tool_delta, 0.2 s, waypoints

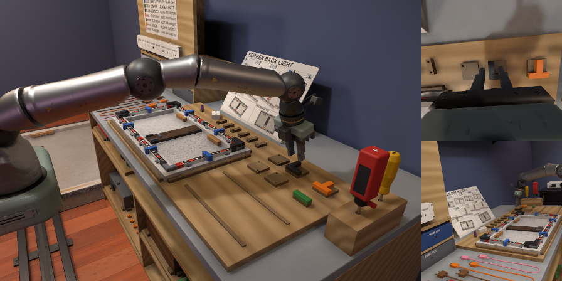R 254 429 790, 23 96 15, 53 1 -85, 30. Camera 502, 0 44 90, 100 0 0

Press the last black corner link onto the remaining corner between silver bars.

R499500504500500499500
